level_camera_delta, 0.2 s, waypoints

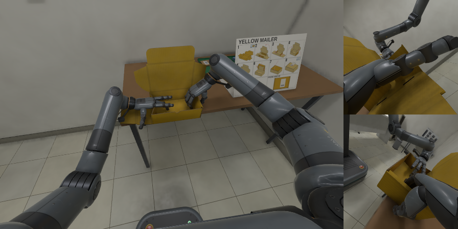R 127 487 501, 0 100 0, -96 0 -26, 34, tips 17 23 124, 26 75 125, 6 72 125, -15 71 121. L -69 517 461, 53 84 10, -83 54 -12, 96, tips 123 0 32, 33 -144 96, 6 -98 129, -22 -147 94. Base. Head -7 49. Camera 1258, 0 75 66, 100 0 0

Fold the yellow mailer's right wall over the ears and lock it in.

R500502502500500500475t503517500i499493501m500486495r501486496 L496517498499500498500t500500500i500500501m500504500r500500500 B500500500
